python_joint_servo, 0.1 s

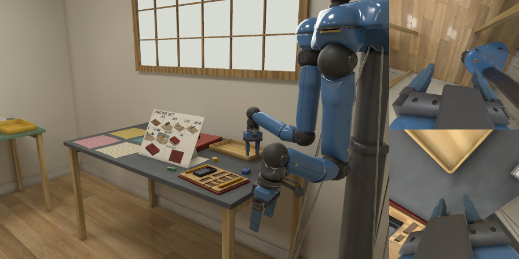R joints 43 -5 113 0 -108 31, 313 -430 76, 0 0 -100, -96 -28 0, 44. L joints 43 -12 128 9 -113 -67, 305 377 124, 14 -8 -99, -47 -88 1, 94. Torso joints 738. Base. Camera 371 1326 654, 14 -96 -25, -99 -14 -2
right.servo_j([0.748, -0.093, 1.973, 0.005, -1.882, 0.544])
right.gripper.move(0.044)
left.servo_j([0.744, -0.207, 2.228, 0.166, -1.969, -1.166])
left.gripper.move(0.094)
torso.move(0.738)
base.move(0.000, 0.000, 0.000)

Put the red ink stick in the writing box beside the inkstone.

right.servo_j([0.819, -0.082, 1.962, 0.004, -1.881, 0.629])
